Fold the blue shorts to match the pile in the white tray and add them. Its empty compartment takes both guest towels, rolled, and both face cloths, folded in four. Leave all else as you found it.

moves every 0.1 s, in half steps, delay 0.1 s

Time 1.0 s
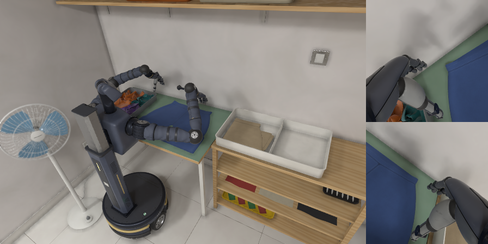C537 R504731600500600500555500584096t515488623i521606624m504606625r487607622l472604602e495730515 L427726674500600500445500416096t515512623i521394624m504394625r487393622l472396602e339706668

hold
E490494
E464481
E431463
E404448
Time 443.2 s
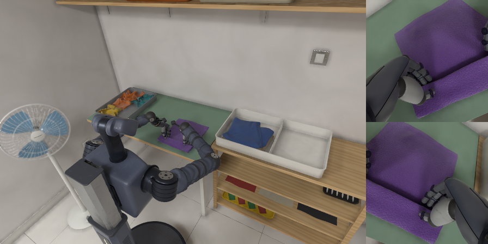C537 R478776551472596495552520583016t515531624i521562625m504562625r488562622l472564609e515730461 L443776573508596473447480417016t515469625i521437625m504438625r488437621l473436609e352740538

hold
R499486498503500497500 L500486500504500499500
R499472496506500493500 L497472499509500496500
R497460493511498491500 L494460496516500496500e480484504
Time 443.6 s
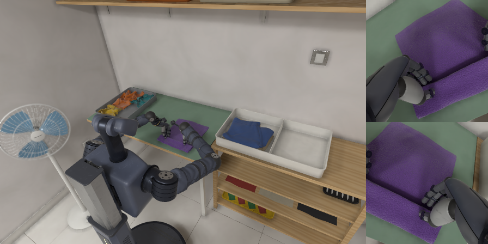C537 R478773551475597497553516583016t515531624i521562625m504562625r488562622l472564609e516729460 L443773573509597476447484417016t515469625i521437625m504438625r488437621l473436609e351739538

R495456487514496488500e518482491 L493456492519502494500
R491458482517492483500e521480487 L491458489524508490500
R489462478520488479500e521486483 L487462484526512490500
R487466473523486478500e520490481 L480466478529514491500
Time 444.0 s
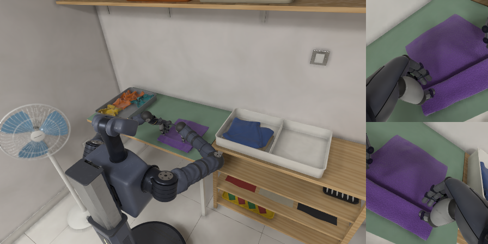C537 R477765549485599507550502587016t515531624i521562625m504562625r488562622l472564609e519726458 L441765572513599490444499417016t515469625i521437625m504438625r488437621l473436609e346737538

R485468467523486478500 L476466473530514490500
R482470462521486478500 L472470468530514490500
R480474456521486478500 L468474463528514489500
R475478450522486480500 L464480458528514489500
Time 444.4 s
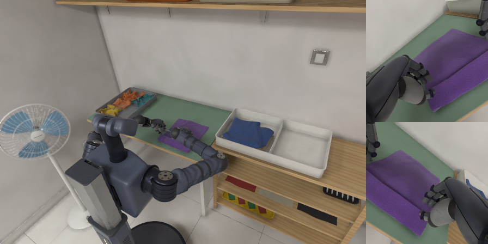C537 R474758542500597523539479590016t515531624i521562625m504562625r488562622l472564609e524724454 L436758567521597510436521426016t515469625i521437625m504438625r488437621l473436609e334735534

R475484448522486480500 L463482457528514489500
R480490456517490483500e511500485 L469488461523510493500
R487494468510494487500 L477494470516508496500
R494498485506496493500 L488498487507504497500
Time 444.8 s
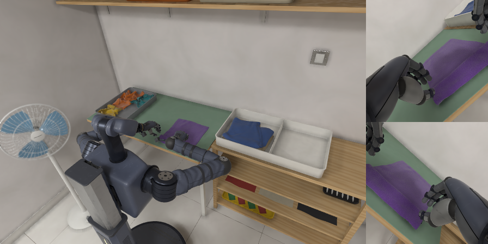C537 R470755532511592538527461588016t515531624i521562625m504562625r488562622l472564609e527725449 L429754559529592526432539438016t515469625i521437625m504438625r488437621l473436609e319731527

hold
L500502500
hold
hold
Lt515494499i501488502m500495502r500499500
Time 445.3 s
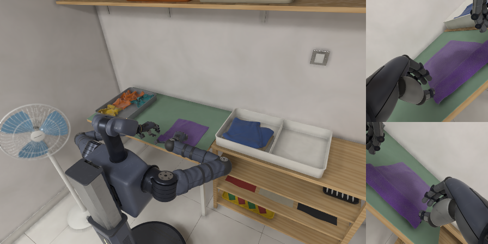C537 R470755531512591539525459588016t515531624i521562625m504562625r488562622l472564609e527725448 L428755558530591528432541439016t515469625i521437625m504438625r488437621l473436609e317730526

Lt538478491i503458498m500472506r499488503l498495501
Lt548460476i504439487m500441499r497458501l494484500
Lt535448462i505440475m500429485r496439491l489459491
Lt504447457i503463478m501444477r496437476l488453480
